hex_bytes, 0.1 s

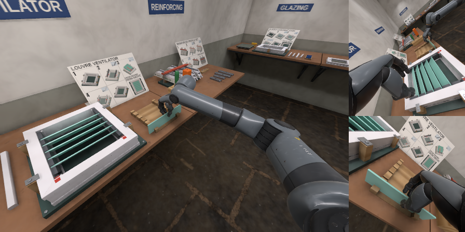R -45 442 564, -1 100 1, -75 -2 66, 18, tips 17 29 124, 25 63 124, 6 63 125, -13 40 66. L -543 202 284, 8 99 14, -52 16 -84, 42, tips 17 -17 123, 26 -76 124, 6 -76 125, -13 -40 67. Base. Camera 499, 0 63 77, 100 0 0

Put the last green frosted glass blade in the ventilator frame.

8007FC80D800800800DA28007F17F27FF80D7FF8008008008008008008008008008008008008EA800800800800800800800800800800800800800800800
